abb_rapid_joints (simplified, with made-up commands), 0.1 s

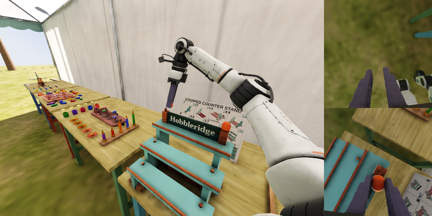R joints 112 55 -82 60 -86 108 -24, 538 -447 354, 18 11 -98, 53 -85 0, 30. L joints 120 34 -103 58 -71 107 22, 551 299 352, 0 1 -100, -4 -100 -1, 23. Torso joints 359. Base. Head -40 23. Camera 141 -60 564, 70 -59 -39, -65 -76 0
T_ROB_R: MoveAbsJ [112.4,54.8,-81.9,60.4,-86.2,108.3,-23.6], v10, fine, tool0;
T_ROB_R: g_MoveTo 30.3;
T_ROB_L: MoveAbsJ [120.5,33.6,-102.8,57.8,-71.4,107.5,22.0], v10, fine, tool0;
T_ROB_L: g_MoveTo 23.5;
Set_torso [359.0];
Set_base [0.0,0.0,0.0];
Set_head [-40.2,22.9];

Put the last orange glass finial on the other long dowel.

T_ROB_R: MoveAbsJ [112.3,54.0,-81.9,59.3,-86.4,108.1,-23.9], v50, fine, tool0;
T_ROB_R: g_MoveTo 23.8;
T_ROB_L: MoveAbsJ [120.4,33.6,-102.8,57.8,-71.4,107.5,22.0], v10, fine, tool0;
